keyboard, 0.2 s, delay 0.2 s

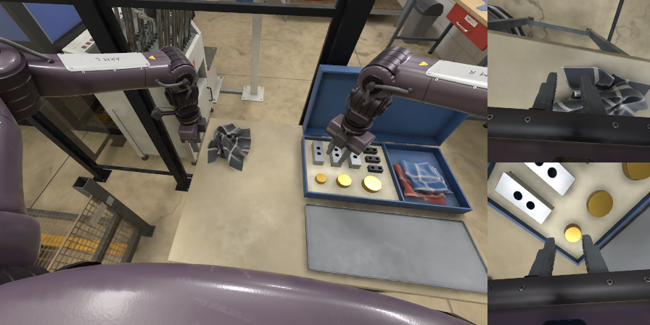R 287 509 374, 0 100 0, 62 -1 -79, 35. L -162 541 443, 0 100 0, 3 0 100, 31. Base. Head 7 56. Camera 648, 0 83 56, 100 0 0

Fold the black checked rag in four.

R> a43 f6 w6 e7 j1 x6 L> d7 f9 w1 q1 x4
